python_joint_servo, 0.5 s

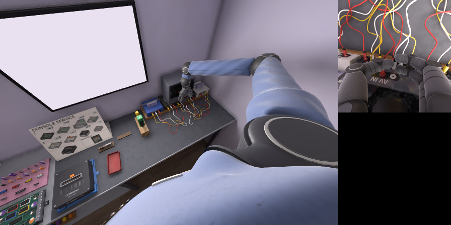R joints 72 62 -93 95 -73 -22 31, 723 -551 136, 9 -18 -98, -1 98 -18, 2, tips 0 -14 159, 15 10 160, -15 13 161. Torso joints 938. Base. Head -29 52. Camera 123 -46 926, 54 -29 -79, -48 -88 0
arm.servo_j([1.254, 1.078, -1.617, 1.658, -1.274, -0.386, 0.547])
arm.gripper.move(0.002)
arm.move_thumb(0.000, -0.014, 0.159)
arm.move_index(0.015, 0.010, 0.160)
arm.move_middle(-0.015, 0.013, 0.161)
torso.move(0.938)
base.move(0.000, 0.000, 0.000)
head.move(-0.499, 0.901)

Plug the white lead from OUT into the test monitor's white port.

arm.servo_j([1.256, 1.067, -1.614, 1.639, -1.274, -0.384, 0.536])
arm.gripper.move(0.000)
arm.move_thumb(0.000, 0.003, 0.147)
arm.move_index(0.015, -0.003, 0.152)
arm.move_middle(-0.015, -0.004, 0.151)
head.move(-0.501, 0.900)
